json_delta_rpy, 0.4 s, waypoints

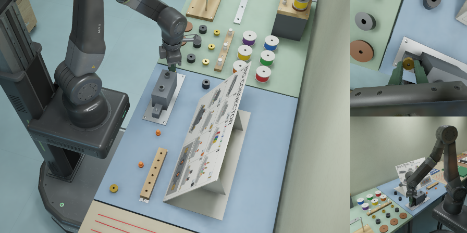R 302 235 57, -1 -5 -100, 48 -88 4, 24. Base. Camera 604 -684 1188, -17 53 -83, 95 30 0

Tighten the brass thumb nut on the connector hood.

{"arm": {"position": {"x": 1.5, "y": -1.2, "z": -0.5}, "rotation": {"roll": 0.5, "pitch": -3.6, "yaw": -48.9}, "grip": 0.00}}
